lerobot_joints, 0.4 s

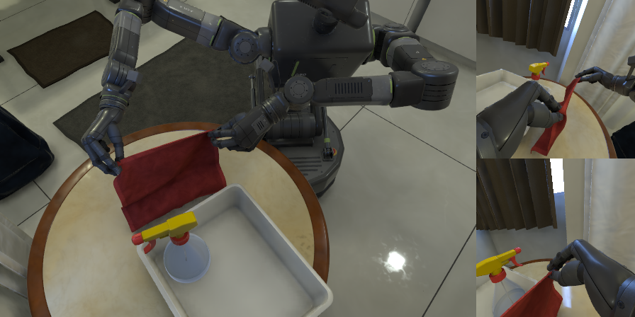R joints 61 116 -37 108 -107 18 -93, 573 -537 908, 70 33 -63, 63 -71 32, 0, tips 15 38 126, 25 48 125, 8 50 127, -10 43 56, -22 42 51. L joints 136 -3 -93 94 -129 33 -52, 482 -317 900, -20 -81 -56, -93 33 -15, 0, tips 14 -38 126, 23 -48 125, 7 -50 126, -10 -43 56, -22 -42 51. Torso joints 47. Camera 1023 -283 1581, -57 2 -82, 4 100 0
{"right_j1.pos": 61.4, "right_j2.pos": 116.1, "right_j3.pos": -37.0, "right_j4.pos": 108.0, "right_j5.pos": -106.6, "right_j6.pos": 17.9, "right_j7.pos": -92.9, "right_grip.pos": 0, "right_thumb_x.pos": 15.5, "right_thumb_y.pos": 38.1, "right_thumb_z.pos": 125.5, "right_index_x.pos": 25.0, "right_index_y.pos": 48.4, "right_index_z.pos": 125.0, "right_middle_x.pos": 8.0, "right_middle_y.pos": 50.5, "right_middle_z.pos": 126.9, "right_ring_x.pos": -10.1, "right_ring_y.pos": 43.1, "right_ring_z.pos": 56.0, "right_little_x.pos": -21.8, "right_little_y.pos": 41.9, "right_little_z.pos": 51.0, "left_j1.pos": 136.0, "left_j2.pos": -2.6, "left_j3.pos": -93.3, "left_j4.pos": 94.0, "left_j5.pos": -129.4, "left_j6.pos": 33.1, "left_j7.pos": -51.7, "left_grip.pos": 0, "left_thumb_x.pos": 14.3, "left_thumb_y.pos": -37.6, "left_thumb_z.pos": 125.6, "left_index_x.pos": 23.1, "left_index_y.pos": -48.3, "left_index_z.pos": 125.0, "left_middle_x.pos": 6.6, "left_middle_y.pos": -50.4, "left_middle_z.pos": 125.9, "left_ring_x.pos": -10.0, "left_ring_y.pos": -43.2, "left_ring_z.pos": 56.0, "left_little_x.pos": -22.0, "left_little_y.pos": -42.1, "left_little_z.pos": 50.7, "t1.pos": 47.3}

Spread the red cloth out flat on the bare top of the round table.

{"right_j1.pos": 86.0, "right_j2.pos": 120.2, "right_j3.pos": -70.0, "right_j4.pos": 120.5, "right_j5.pos": -156.3, "right_j6.pos": 16.8, "right_j7.pos": -59.8, "right_grip.pos": 0, "right_thumb_x.pos": 17.0, "right_thumb_y.pos": 57.6, "right_thumb_z.pos": 117.9, "right_index_x.pos": 21.6, "right_index_y.pos": 40.5, "right_index_z.pos": 121.5, "right_middle_x.pos": 5.4, "right_middle_y.pos": 39.7, "right_middle_z.pos": 121.2, "right_ring_x.pos": -10.7, "right_ring_y.pos": 42.6, "right_ring_z.pos": 55.6, "right_little_x.pos": -21.3, "right_little_y.pos": 41.3, "right_little_z.pos": 51.6, "left_j1.pos": 121.2, "left_j2.pos": -5.5, "left_j3.pos": -92.0, "left_j4.pos": 97.7, "left_j5.pos": -143.4, "left_j6.pos": 31.4, "left_j7.pos": -55.3, "left_grip.pos": 0, "left_thumb_x.pos": 16.6, "left_thumb_y.pos": -58.4, "left_thumb_z.pos": 118.1, "left_index_x.pos": 20.7, "left_index_y.pos": -40.1, "left_index_z.pos": 121.3, "left_middle_x.pos": 5.6, "left_middle_y.pos": -42.3, "left_middle_z.pos": 121.4, "left_ring_x.pos": -10.2, "left_ring_y.pos": -42.7, "left_ring_z.pos": 55.6, "left_little_x.pos": -21.6, "left_little_y.pos": -42.1, "left_little_z.pos": 50.6, "t1.pos": 47.9}
